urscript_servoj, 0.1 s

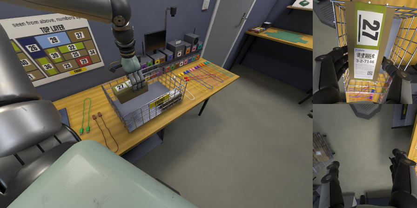R joints 165 39 -141 108 -83 51 75, 439 -306 394, 0 0 -100, 48 88 0, 126, tips 0 -75 145, 23 74 147, 0 74 147, -23 74 147. L joints -23 135 24 114 -65 34 26, 467 360 255, 0 0 -100, 41 91 0, 72, tips 0 46 145, 23 -44 146, 0 -44 147, -23 -44 146. Torso joints 691. Base. Head 29 49. Camera 123 38 615, 58 32 -75, 48 -88 0
servoj([2.8751, 0.6746, -2.4619, 1.8895, -1.4570, 0.8816, 1.3140]) # right
rq_move(0) # right
set_thumb([0.000, -0.075, 0.145]) # right
set_index([0.023, 0.074, 0.147]) # right
set_middle([0.000, 0.074, 0.147]) # right
set_ring([-0.023, 0.074, 0.147]) # right
servoj([-0.3961, 2.3602, 0.4269, 1.9853, -1.1396, 0.5997, 0.4555]) # left
rq_move(109) # left
set_thumb([0.000, 0.046, 0.145]) # left
set_index([0.023, -0.044, 0.146]) # left
set_middle([0.000, -0.044, 0.147]) # left
set_ring([-0.023, -0.044, 0.146]) # left
set_torso([0.691])
set_base([0.000, 0.000, 0.0000])
set_head([0.5000, 0.8492])

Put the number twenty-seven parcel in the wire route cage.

servoj([2.8744, 0.6742, -2.4621, 1.8886, -1.4567, 0.8815, 1.3136]) # right
servoj([-0.4215, 2.3631, 0.4282, 2.0051, -1.1282, 0.5719, 0.4789]) # left
rq_move(139) # left
set_thumb([0.000, 0.032, 0.143]) # left
set_index([0.023, -0.037, 0.146]) # left
set_middle([0.000, -0.037, 0.146]) # left
set_ring([-0.023, -0.036, 0.146]) # left
set_base([0.000, 0.000, 0.0004])
